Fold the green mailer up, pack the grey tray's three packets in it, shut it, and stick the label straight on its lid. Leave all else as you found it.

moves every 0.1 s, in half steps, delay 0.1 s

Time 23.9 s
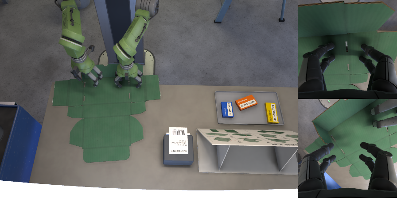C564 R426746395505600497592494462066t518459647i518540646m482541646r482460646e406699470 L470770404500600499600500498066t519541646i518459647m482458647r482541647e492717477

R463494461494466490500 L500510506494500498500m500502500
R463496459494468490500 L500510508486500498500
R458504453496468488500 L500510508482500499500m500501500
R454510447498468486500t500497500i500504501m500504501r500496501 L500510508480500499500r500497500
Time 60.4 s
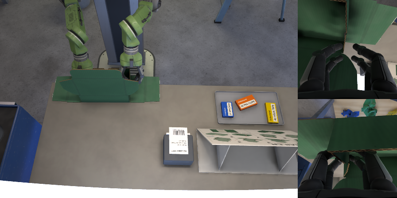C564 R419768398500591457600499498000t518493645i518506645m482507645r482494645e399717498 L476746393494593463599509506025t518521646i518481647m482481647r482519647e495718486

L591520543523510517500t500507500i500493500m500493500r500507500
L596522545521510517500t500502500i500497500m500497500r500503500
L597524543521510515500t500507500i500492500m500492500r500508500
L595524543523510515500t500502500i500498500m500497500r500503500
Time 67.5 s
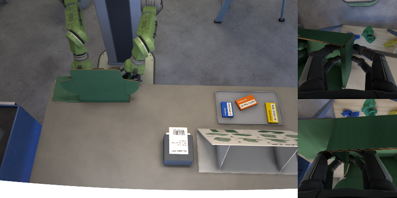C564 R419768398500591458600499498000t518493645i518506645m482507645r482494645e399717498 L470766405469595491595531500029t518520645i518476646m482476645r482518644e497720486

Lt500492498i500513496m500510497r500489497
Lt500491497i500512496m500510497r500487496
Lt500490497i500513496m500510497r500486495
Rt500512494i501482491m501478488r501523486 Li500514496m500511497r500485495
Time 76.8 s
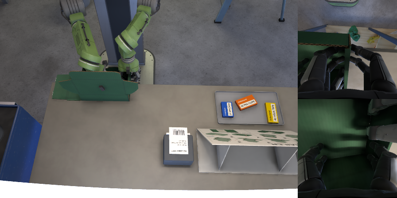C564 R452766389523597499597477499115t519433646i518564646m482564646r482434646e412706462 L471766407498600491600502501008t518512643i518488643m482487643r482511643e494719484

Ri500502500m500502500r500504502 Lt500503499i500496500m500497500r500503499
Lt500503500i500497500
Rt499507502 Lt500501500
Rr500504501 Lt500504502i500496502m500496502r500505502
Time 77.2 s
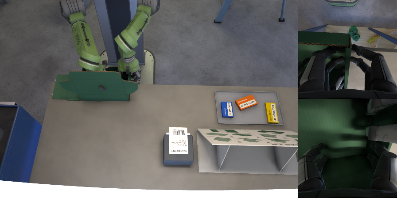C564 R452766389523597499597477499114t518435646i518565647m482565647r482435647e412706462 L471766407498600491600502501015t518515643i518485643m482485643r482514642e494719484

L502482502502500500500t500506503i500494503m500494503r500507504
L502454504504502500500t500506503i500493503m500494503r500507504
Rr500504501 L504432506506504502500t500505502i500495502m500495502r500505502
L506426508508504502500i500497501r500503501
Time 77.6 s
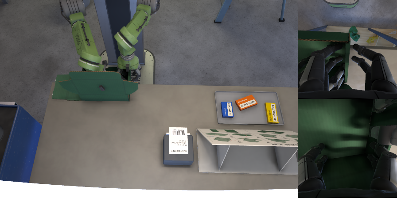C564 R452766389523597499597477499114t518435647i518565647m482565647r482435647e412706462 L471759407498600493600502500026t518521646i518479646m482479646r482521646e494717483

L514444504506502500500i500498501
Rr500505501 L524476497r500502500
L522506495r500501500
L512524496
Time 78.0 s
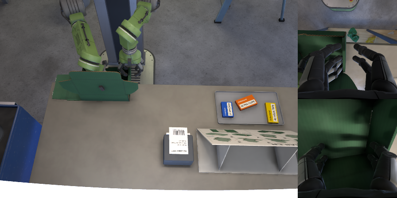C564 R452766389523597499597477499114t518435647i518565647m482565647r482435647e412706462 L475750408498600496600502499031t518523646i518477647m482477646r482523646e494712481

L504530498
L500530502
Rr500503501 L502528502
Li500498502m500499500
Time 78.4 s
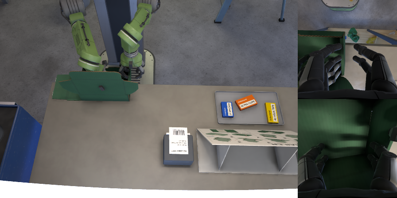C564 R452766389523597499597477499114t518435647i518565647m482565647r482437647e412705462 L475755407497600496600503499029t518523646i518479644m482477646r482523646e494714481

Rt501506502i500501500 L506520502i500497503
Rt501505501i500499500m500500499r500501500 Lm500501500
Rm500499500r500499500 Lm500502500
Li500502500m500503500
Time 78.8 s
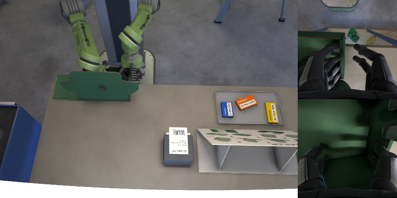C564 R452766389523597499597477499113t519436647i518565647m482565646r482438647e412706462 L475757407497600496600503499033t518523646i518474647m482474647r482523646e494715482

Rt500505501 Li500503500
Rr500498500 L502498502m500504500
L502476502
R500510506r500497500 L502454500i500504499m500504499
R486484508 L502460500m500505499
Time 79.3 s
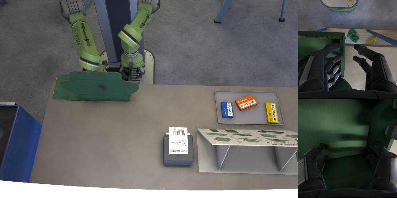C564 R452766389523597499597477499112t519436647i518564647m482564646r482438647e412706462 L476754407498600496600502499033t518523646i518475648m482475647r482523646e494715482

R468454511i500498500m500497500r500500499 L500484502i500501499m500501499
R458426511t500503500i500493501m500493501r500506501 L498496502m500499500
R455422519t500513501i500476502m500476502r500524502 Lt500502500i500497500m500496500r500502500
R449432524t500500499i500497500m500497500r500502500 L492498496t500504500i500495500m500495500r500504500
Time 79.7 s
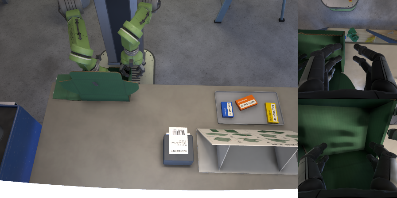C564 R446756391525597498597475499102t519442648i518560647m482560647r482440647e409704465 L476750407498600496600502499030t518523646i518477646m482477646r482523646e494713481

R443446524t500498499i500498499m500498499r500501499e479492519 L488500488502500498500t500502500i500497500m500497500r500502500
R433468526500500498500t500496498i500503498m500503498r500497498 L485500482t500506500i500494500m500494500r500506500
R421486529500500496500t500502499i500498499m500498499r500501499 L485502482502500498500t500503500i500498500m500497500r500503500
R415496531500500496500t500505500i500496500m500496500r500503500 L486514486t500507500i500493500m500493500r500508500
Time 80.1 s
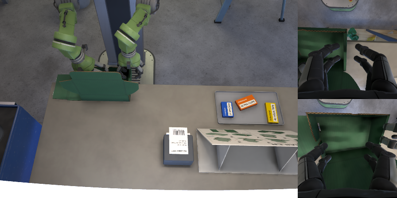C564 R432746397527596498596473499094t519444647i518553647m482553647r482446647e404703471 L473751404499600498600501499040t518528646i518472646m482472646r482528646e493712477

R413498533500500496500t500507500i500495500m500495500r500504500 L486530488502500498500t500506500i500493500m500493500r500507500
R413500535500500496500i500495500m500495500 L488552490i500494500
R415502535t500505500i500495500m500495500r500505500 L492570492502500500500m500497500
R417502533498500498500t500509500i500495500m500495500r500510500 L494570496
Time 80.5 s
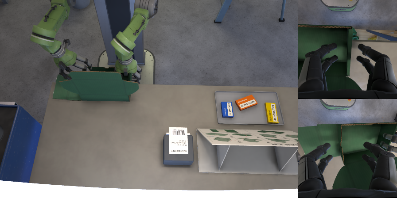C564 R413746403531595497595469499082t519451646i518548647m482548646r482450647e398703480 L470759401500600500600500499053t518534646i518466646m482465646r482535646e491714474

R415504531498502498500i500495500m500495500r500504500 L496558498
R413512529500502498500t500501500i500495500m500495500r500504500 L500544500
R413518527500500498500t500499500i500496500r500503500 L500534502
R413526525t500501500i500498500r500502500 L502526504500500498500
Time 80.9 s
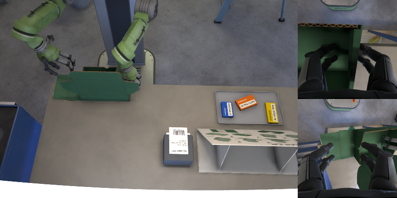C564 R395748410533594495594467499070t519457647i518543647m482542647r482456647e396704485 L469770400499600500600501498053t518535646i518466646m482466646r482535646e491717474

R413530521500500500500t500509499i500490499m500490499r500511499e482516495
R413532519502500500500t500501500i500499500m500499500r500501500e480518491 Li500497502m500497502e500502504
R417530517t500500501i500501500 Li500496503m500496502
R446518510t500498500r500497500 Lm500495503
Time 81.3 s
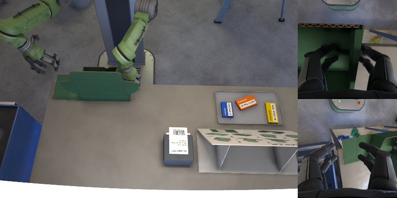C564 R375754415535594496594465499061t519460646i518538646m482537646r482462647e392707484 L469770400498600499600502498052t518535646i518467645m482467645r482535646e491718474

R482508503 Li500495503
R500500498500500502500 Li500494503m500494503
Li500494503m500493503
Li500493503m500493503
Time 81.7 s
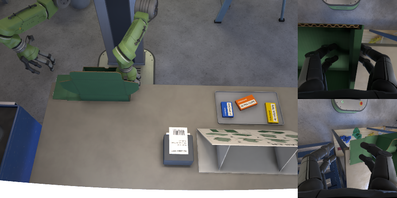C564 R370756416534594496594466499065t519460646i518541646m482540647r482460647e390707483 L469770400498600499600502498052t518535646i518467645m482467646r482535646e491717474

Li500493503m500492502
R502502496 Li500493503m500492502
R504502494 Li500492503
Lm500491502
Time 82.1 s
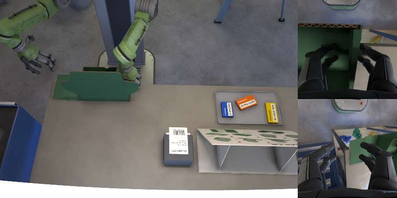C564 R371756416534594496594466499065t519460646i518541646m482540647r482460647e390707483 L469770400498600499600502498053t518535646i518466646m482467646r482535646e491717474

R502500496
Li500491503
Lm500490502
R496508498500500498500 Li500491503
R482536497500500492500 Lm500490502
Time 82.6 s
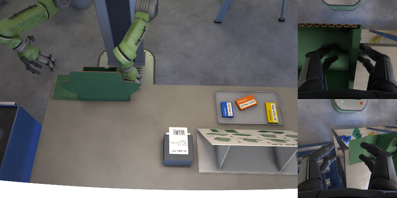C564 R371756416534594496594466499065t519460646i518541646m482540647r482460647e390707483 L469770400497600499600503498053t518535646i518466646m482466646r482535646e491717474

R470564497500500488500 Li500491503m500490502
R468578497500500488500 Li500491503m500490502
R476582497498502490500 Li500490503
R492580498 Lm500489502
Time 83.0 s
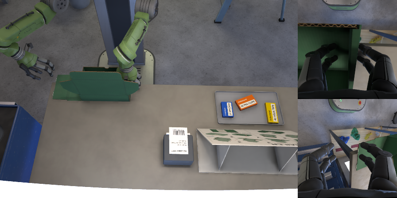C564 R365770416542591496591458499065t519460646i518541646m482540647r482460647e386711480 L469770400497600500600503498053t518535646i518466647m482466647r482535646e491717474

R506574500498500498500
R514568498498500500500
R518562497 Li500489502m500488501
R518552497
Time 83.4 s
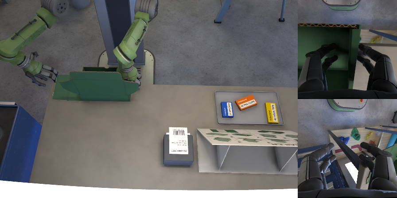C564 R367786416544589494590456499065t519460646i518541646m482540647r482460647e384716479 L469770400497600500600503498054t518535646i518466647m482466647r482535646e491717474

R516534497 Li500489502m500488501
R510492498502500500500 Li500489502
R508454498502500498500m500501500 Lm500488501
R510436498504498498500
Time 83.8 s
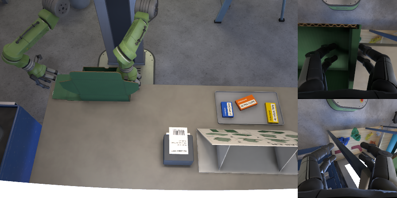C564 R369788416545589495589455499065t519460646i518541646m482539647r482460647e385717479 L469770400498600500600502498054t518535646i518466646m482465647r482535646e491717474

R514428498506496498500m500502500 Li500488502
R522426493506496498500m500502500
R528428491504498498500
R536430487m500502500 Li500488502
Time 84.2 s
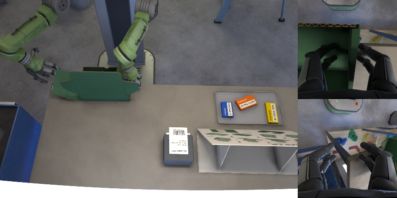C564 R373772415546589498589454499065t519460646i518541646m482540647r482460647e387713480 L469770400498600500600502498054t518535646i518465646m482464646r482535646e491717474

R541434483m500503500
R549442478
R555450476
R563460476 Lm500491501
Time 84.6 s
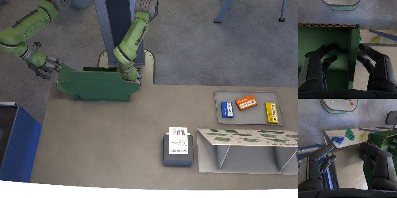C564 R383759412546589498589454499065t519460646i518541646m482541647r482460647e389708480 L469770400498600499600502498054t518535646i518465646m482463646r482535646e491717474

R565470480
R564484490500506498500
R560496496500510498500 Lm500491502
R558500496502500498500m500501500
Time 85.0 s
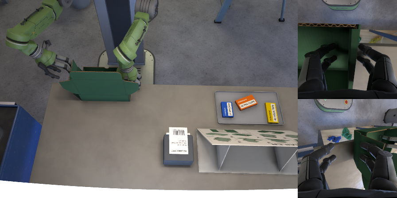C564 R397753409546589497589454497065t519460646i518541646m482542647r482460647e393706481 L469770400498600500600502498054t518535646i518465646m482463646r482535646e491717474

R550498492500492498500m500499500e508508496 Li500488503m500492502e498502504
R528498493500494498500
hold
hold
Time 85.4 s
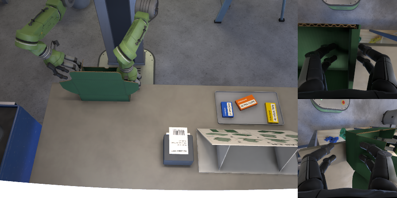C564 R405752408547588499588453499064t519460646i518539646m482539646r482460647e395707482 L469770400498600499600502498054t518535646i518465646m482464647r482535646e491717474

R504502496i500503500
R524500497m500503500 Li500487502m500492501
R544498497
R552508496i500505501m500505500 Li500486502
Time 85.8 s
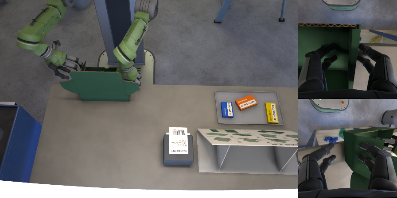C564 R408752408547588499588453499062t519460646i518537646m482537646r482460647e395707482 L469770400498600499600502498054t518535646i518465646m482464647r482535646e491717474

R552520498i500506501
R546534499i500506501m500505501
R536540497i500505501m500501501 Lm500493502
R520544497500500504500m500499500
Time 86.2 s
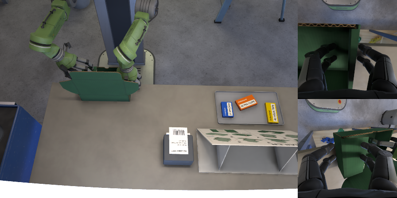C564 R419757408547588499588453499067t519460646i518542647m482543647r482460647e397709484 L470770400497600500600503498055t518535646i518464646m482463647r482535646e491717474

R508542498500500508500t500503501i500499500m500497500r500503500 Lm500494502
R502528498498500510500t500505501i500501500m500501500r500505500
R500514498496502510500t500505500m500501500
R498506498496502508500t500499500r500505500 Lm500495501
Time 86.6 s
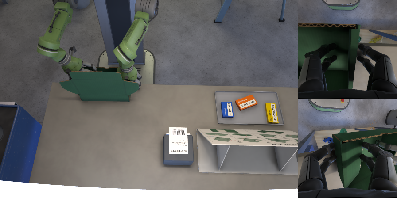C564 R420763407542591498591458499066t519463647i518544647m482542647r482462647e398711484 L469770400497600499600503498054t518535646i518465646m482463647r482535646e491717474

R496506498496502508500t500506499i500489499m500488499r500508499
R494508498496502508500i500489499m500489499r500508499
R490506498496502506500t500507499i500489499m500489499r500507499
R488506500496502506500t500505499m500493499r500506499
